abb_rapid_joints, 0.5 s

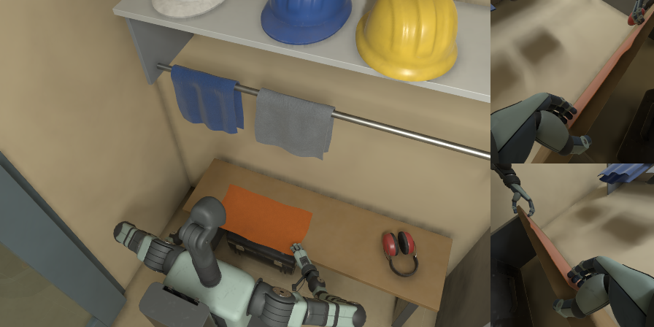R joints 40 54 74 94 -38 -9 -123, 438 -136 444, 44 46 -77, 55 54 64, 41, tips 12 12 105, 18 67 106, 4 66 105, -10 67 102. L joints 25 64 84 93 -51 -5 -118, 433 274 444, 59 -26 -77, -70 32 -64, 42, tips 13 -12 104, 17 -67 105, 3 -66 105, -10 -67 103. Torso joints 441. Camera -287 -379 2149, 51 31 -80, 43 -90 -8
T_ROB_R: MoveAbsJ [40.3,53.9,73.9,93.6,-38.2,-8.8,-122.7], vmax, fine, tool0;
T_ROB_R: g_MoveTo 41.5;
T_ROB_R: Set_thumb [12.5,12.2,104.5];
T_ROB_R: Set_index [17.5,66.5,105.6];
T_ROB_R: Set_middle [4.0,66.1,105.2];
T_ROB_R: Set_ring [-10.3,66.7,102.4];
T_ROB_L: MoveAbsJ [25.5,64.3,84.0,92.7,-51.1,-4.7,-117.8], vmax, fine, tool0;
T_ROB_L: g_MoveTo 41.6;
T_ROB_L: Set_thumb [12.6,-12.4,104.1];
T_ROB_L: Set_index [17.4,-66.7,105.1];
T_ROB_L: Set_middle [3.2,-66.4,105.2];
T_ROB_L: Set_ring [-10.5,-66.6,102.5];
Set_torso [441.1];

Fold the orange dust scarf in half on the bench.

T_ROB_R: MoveAbsJ [39.5,53.0,73.7,94.9,-40.8,-8.5,-124.3], vmax, fine, tool0;
T_ROB_R: g_MoveTo 29.4;
T_ROB_R: Set_thumb [12.5,15.5,104.5];
T_ROB_R: Set_index [17.5,62.7,105.6];
T_ROB_R: Set_middle [3.3,64.0,105.0];
T_ROB_R: Set_ring [-10.3,62.4,102.4];
T_ROB_L: MoveAbsJ [25.4,63.9,83.9,92.7,-53.2,-5.5,-117.9], vmax, fine, tool0;
T_ROB_L: g_MoveTo 17.2;
T_ROB_L: Set_thumb [14.1,-34.1,100.3];
T_ROB_L: Set_index [17.5,-53.7,103.7];
T_ROB_L: Set_middle [3.3,-58.2,103.7];
T_ROB_L: Set_ring [-10.5,-58.6,102.6];
